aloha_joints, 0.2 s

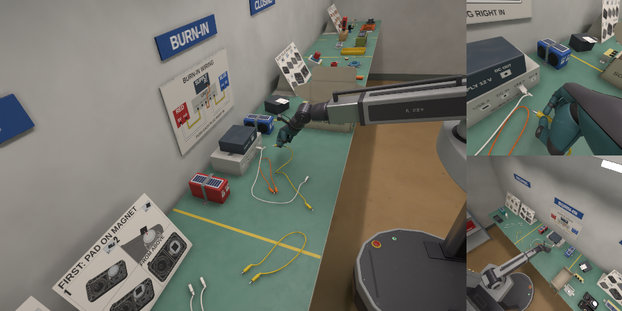R joints 16 77 91 -11 -45 77, 705 -183 82, 39 35 -85, 26 -93 -26, 0, tips 18 38 104, 19 56 104, 7 32 70, -8 28 64, -17 31 56. Torso joints 702. Base. Camera 553 820 785, 29 -76 -58, -96 -25 -15
[0.277, 1.346, 0.091, -0.197, -0.792, 1.339, 0.00, 0.018, 0.038, 0.104, 0.019, 0.056, 0.104, 0.007, 0.032, 0.070, -0.008, 0.028, 0.064, -0.017, 0.031, 0.056, 0.702, 0.000, 0.000, 0.000]

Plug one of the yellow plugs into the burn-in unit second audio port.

[0.294, 1.346, 0.134, -0.320, -0.888, 1.599, 0.00, 0.021, 0.061, 0.084, 0.024, 0.037, 0.088, 0.007, 0.032, 0.069, -0.008, 0.028, 0.063, -0.016, 0.031, 0.057, 0.702, 0.000, 0.000, 0.000]
